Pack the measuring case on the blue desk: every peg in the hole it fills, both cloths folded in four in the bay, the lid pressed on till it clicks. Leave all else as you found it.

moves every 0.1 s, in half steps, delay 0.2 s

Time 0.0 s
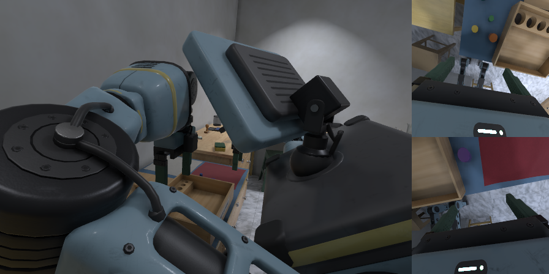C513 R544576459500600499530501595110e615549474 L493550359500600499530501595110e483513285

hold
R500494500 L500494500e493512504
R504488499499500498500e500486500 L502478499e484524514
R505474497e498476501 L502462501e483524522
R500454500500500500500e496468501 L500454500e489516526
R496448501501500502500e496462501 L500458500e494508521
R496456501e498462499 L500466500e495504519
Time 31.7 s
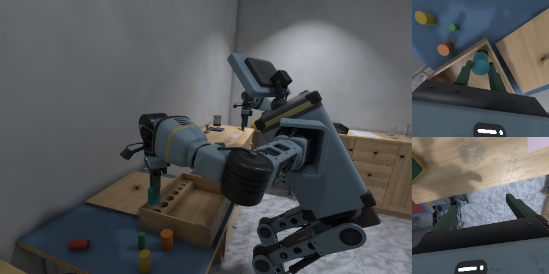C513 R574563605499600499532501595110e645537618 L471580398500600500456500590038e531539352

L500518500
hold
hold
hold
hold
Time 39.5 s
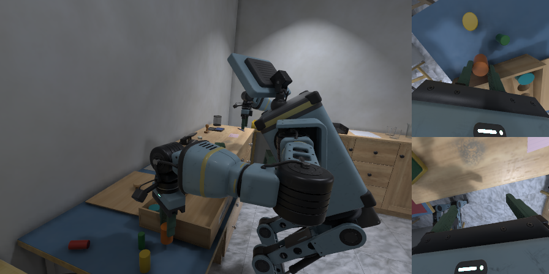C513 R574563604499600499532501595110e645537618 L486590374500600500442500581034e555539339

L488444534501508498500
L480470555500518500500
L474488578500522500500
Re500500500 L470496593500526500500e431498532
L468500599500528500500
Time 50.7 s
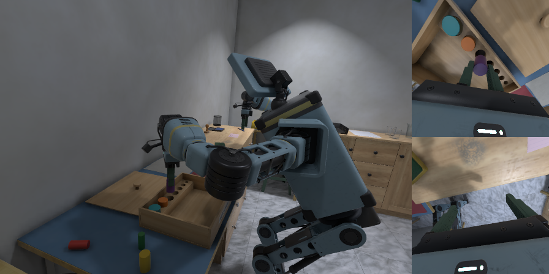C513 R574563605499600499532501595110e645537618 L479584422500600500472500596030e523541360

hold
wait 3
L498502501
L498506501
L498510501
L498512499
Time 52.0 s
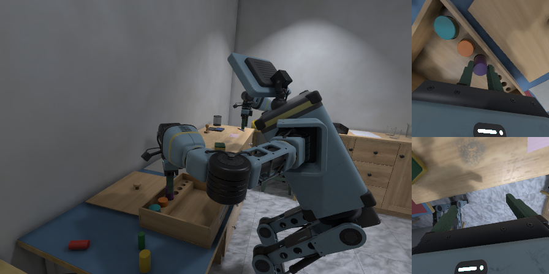C513 R574563604499600499532501595110e645537618 L478591422500600500473500596030e523544359

L500510500
L500510500
L500512500
L500512500
L500512500
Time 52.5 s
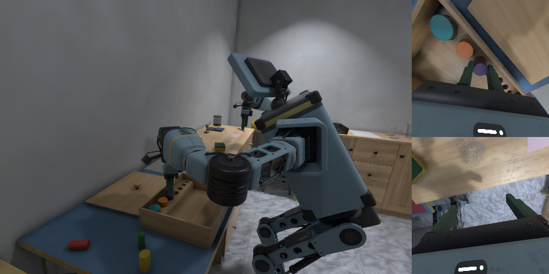C513 R574563604499600499532501595110e645537618 L478593422500600500473500596030e523545359

L500512500
L500510500
L500508500
L500506500
L500504500
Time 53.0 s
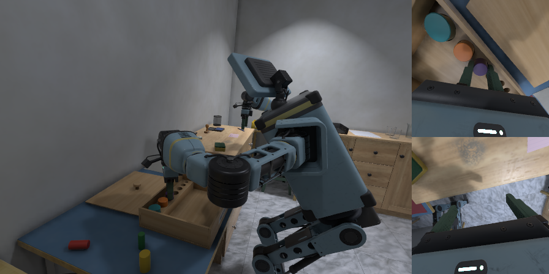C513 R574563604499600499532501595110e645537618 L478597422500600500473500596030e523546359

hold
hold
L500500500
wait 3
L500500500500500500510
L500500500500500500505
hold
hold
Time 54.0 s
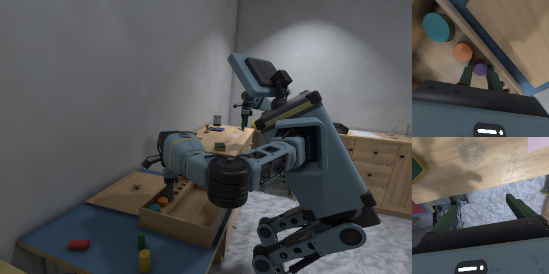C513 R574563605499600499532501595110e645537618 L478597422500600500473500596040e523546359

L500496500
L500488500
L500472500
L500452500
L501444498500500500508
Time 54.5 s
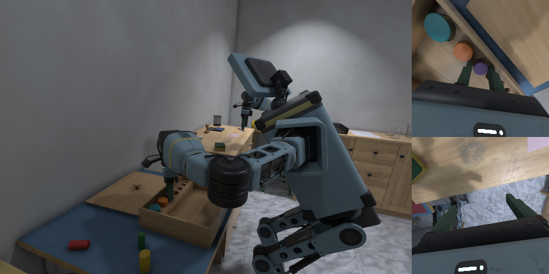C513 R574563605499600499532501595110e645537618 L478595422500600500473500596035e523545359

L501450490
L499464473
L499486446500498500500
L499500423500496500500
L497506406500496500500
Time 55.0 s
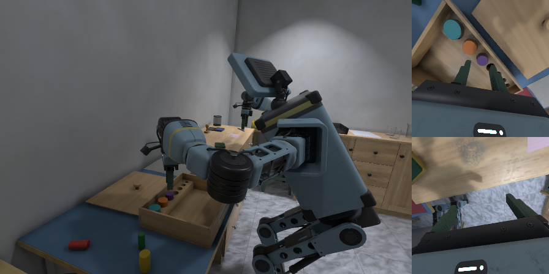C513 R574563605499600499532501595110e645537618 L478584419500600500473500596043e524542358

L498506398500496500500
L498506396500496500500
L498508396498496499500
L498508396498496499500
L498506396500496500500
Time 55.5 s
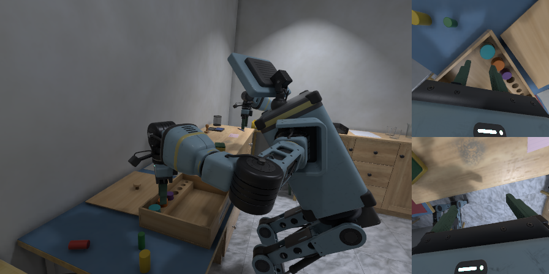C513 R574563605499600499532501595110e645537618 L477585392500600501469500595043e540541346

L499506394500496500500
L500506398
L499508406498496501500
L499506423
L499504446500498500500
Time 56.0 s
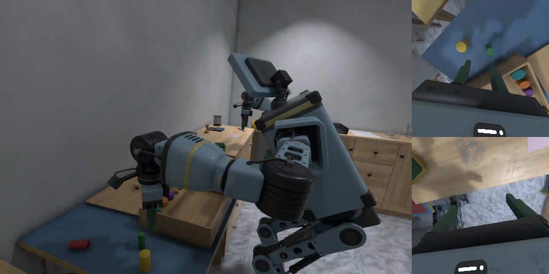C513 R574563604499600499532501595110e645537618 L476586367501600501466500594043e548539342

L498502468
hold
hold
hold
hold
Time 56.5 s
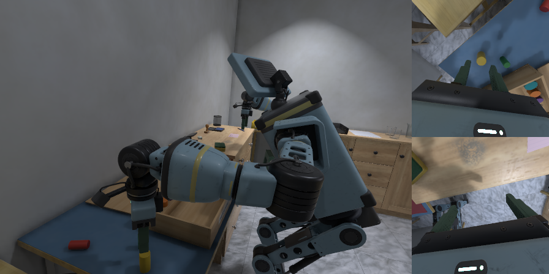C513 R574563605499600499532501595110e645537618 L475587354500600501465500594043e551539340

hold
L501508502
L503518503
L505528504
L505534504
L501538502
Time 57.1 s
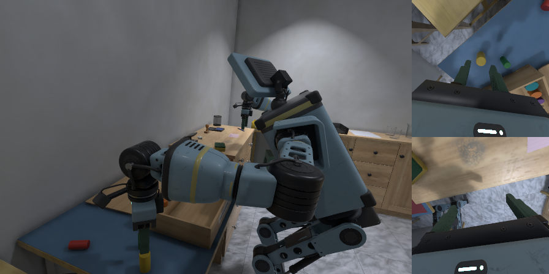C513 R574563605499600499532501595110e645537618 L476590355500600500465500594043e552539340

L500536500
L500530500
L501522498
L500512500
hold
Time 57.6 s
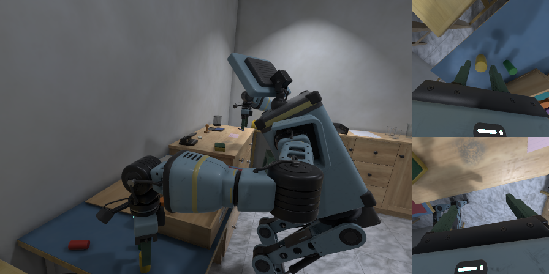C513 R574563604499600499532501595110e645537618 L476599355500600500465500594043e552539340

hold
L500500500500500500477
hold
hold
hold
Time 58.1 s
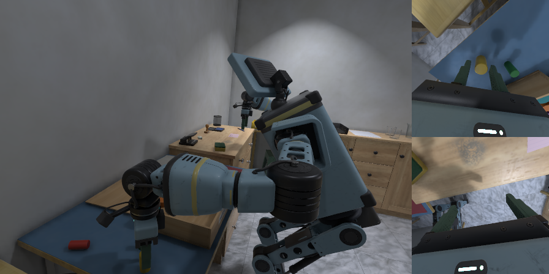C513 R574563605499600499532501595110e645537618 L476600355500600500465500594036e552539340

hold
L500500500500500500492
L500498500
L500486500
L500470500
L500446500
L499424502
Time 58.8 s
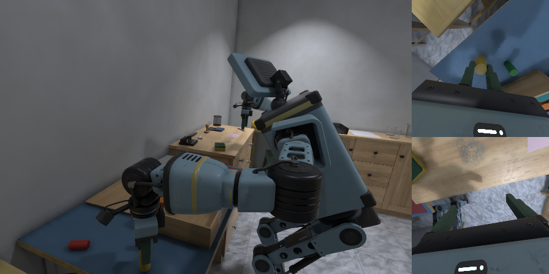C513 R574563604499600499532501595110e645537618 L476597355500600500465500594026e552539340

L500416506
L501424517
L503448542
L503474569
L504490590
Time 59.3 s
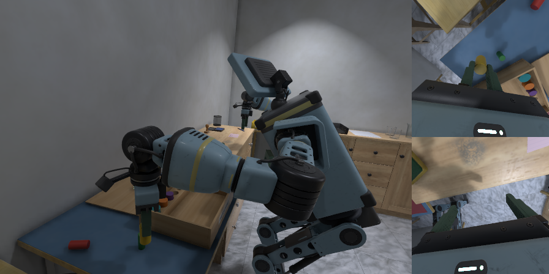C513 R574563604499600499532501595110e645537618 L477579358500600500464500593026e551538341

L504496603
Re500500500 L505500607e464502517
L505502609
L504498611
L506502612
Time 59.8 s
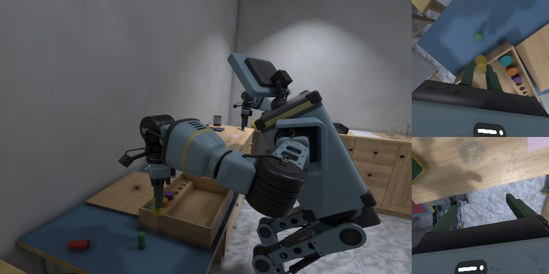C513 R574563604499600499532501595110e645537618 L479577386500600500465500594026e542539345

L505500607
L507500608
L507500608
L506502605e439500554
L503508592e449496548
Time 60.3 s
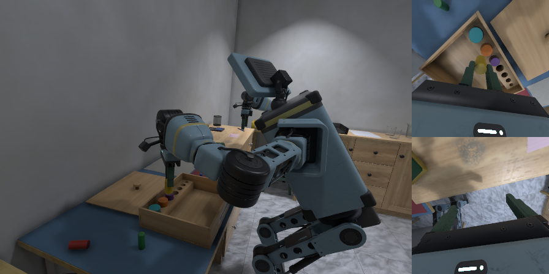C513 R574563604499600499532501595110e645537618 L481577412500600500465500594026e530541353

L504514574e462504539
L504530547
L500542523
L500542508
L499532502
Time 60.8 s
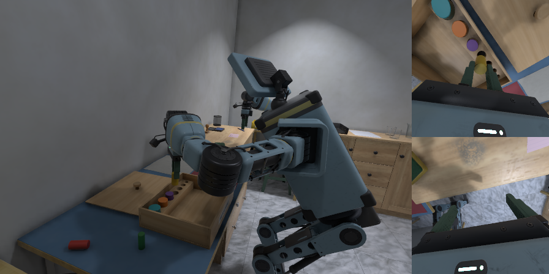C513 R574563605499600499532501595110e645537618 L482583432500600500465500594026e518543365

L500518500
hold
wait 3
L500502500
L500506500
L501510498
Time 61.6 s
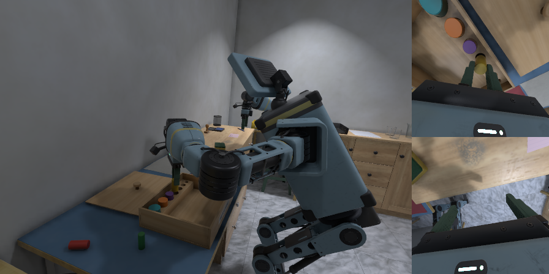C513 R574563605499600499532501595110e645537618 L482587432500600500465500594026e518545365

L501512498
L500512500
L500512500
L500512500
L500512500
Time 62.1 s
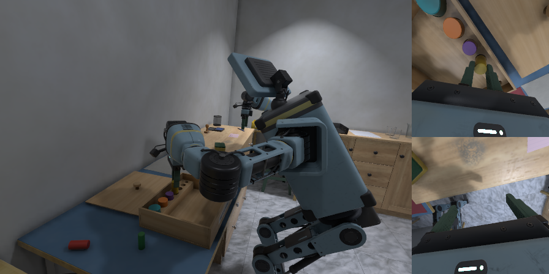C513 R574563605499600499532501595110e645537618 L482590432500600500465500594026e519546365

L500510500
L500510500
L500512500
L500512500
L500512500
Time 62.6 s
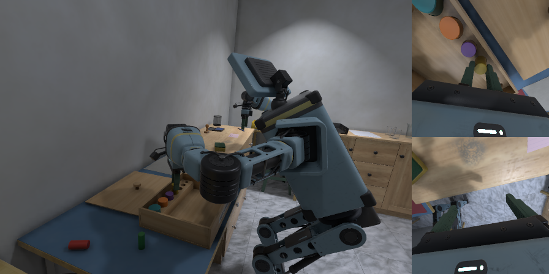C513 R574563605499600499532501595110e645537618 L482593432500600500465500594026e519547364

L500512500
L500510500
L500510500
L500510500
hold
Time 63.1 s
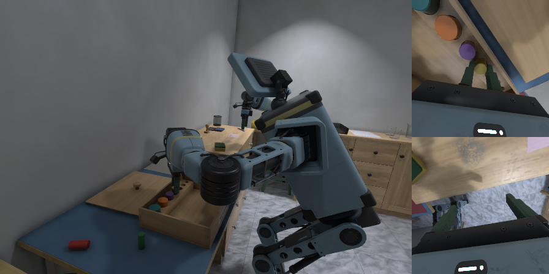C513 R574563605499600499532501595110e645537618 L482596432500600500465500594026e519548364

L500504500
hold
hold
L500500500
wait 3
L500500500500500500510
L500500500500500500505
hold
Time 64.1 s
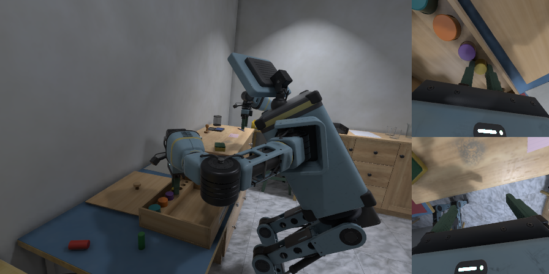C513 R574563605499600499532501595110e645537618 L482597432500600500465500594026e519548364

hold
L500496500
L500484500
L500468500
L500448500
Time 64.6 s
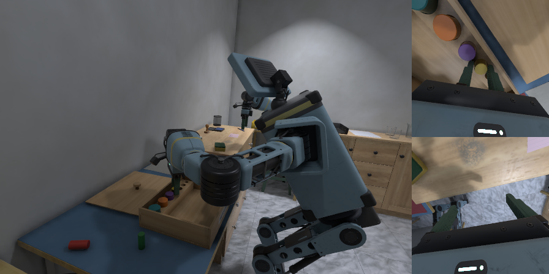C513 R574563605499600499532501595110e645537618 L482597432500600500465500594031e519548364

L501442496500500500504
L497452487500504500500
L493472467501510498500
L485490436500520500500
L480502409500528500500
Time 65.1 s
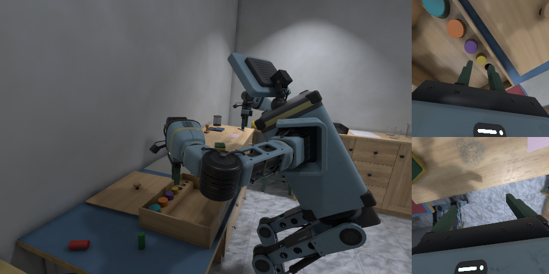C513 R574563605499600499532501595110e645537618 L482585431500600500466500594035e519545364

L477508396500534500500
L478510392500536500500
L477508390498536501500
L477508390498536501500
L476508392500536500500
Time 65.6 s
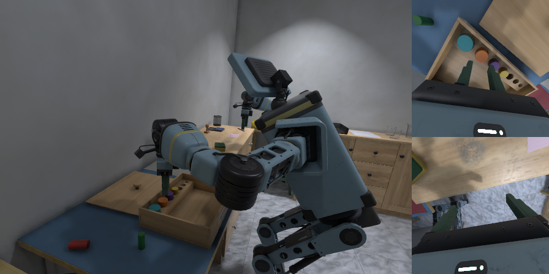C513 R574563605499600499532501595110e645537618 L476585405500600500494500600035e532543351

L476508394500536500500
L479506398498534501500
L483506414498528501500
L488504440500520500500
L491502466500512500500
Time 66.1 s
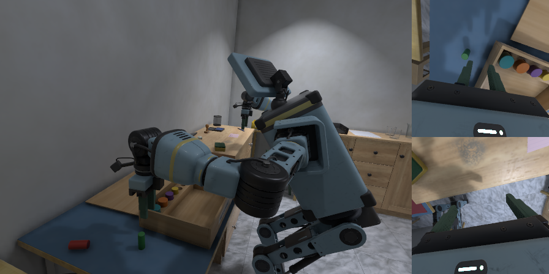C513 R574563604499600499532501595110e645537618 L469587377500600500526500597035e539542346

L496502486
hold
hold
hold
hold
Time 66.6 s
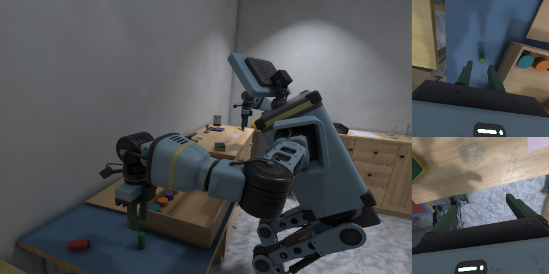C513 R574563605499600499532501595110e645537618 L467588371500600500533500595035e540542346

L501508502
L503518505
L505530505
L503534503
L502536501
L502534501
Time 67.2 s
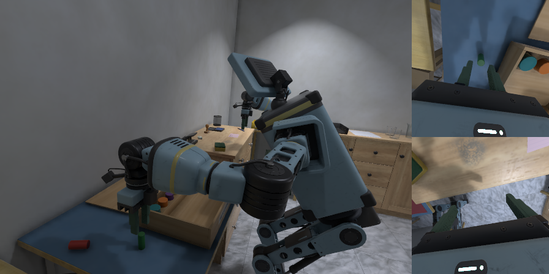C513 R574563605499600499532501595110e645537618 L468593372500600500533500595035e540542346

L500530500
L500524500
hold
L500504500
L500500500
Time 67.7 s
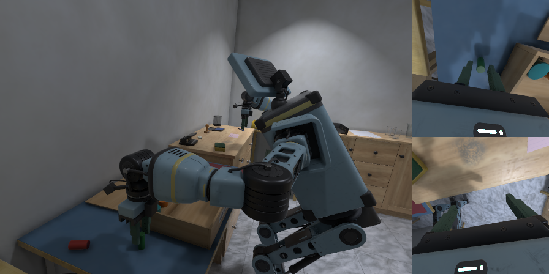C513 R574563604499600499532501595110e645537618 L468600372500600500533500595035e541543346

L500500500500500500477
hold
hold
hold
hold
L500500500500500500493
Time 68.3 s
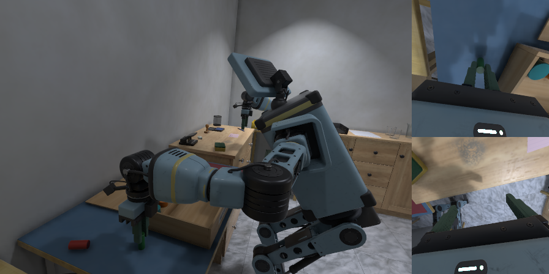C513 R574563605499600499532501595110e645537618 L468600372500600500533500595018e541543346

L500492500
L500480500
L500458500
L500430500e498484499
L501416504e493484502
L503418513e491486504
L507438533
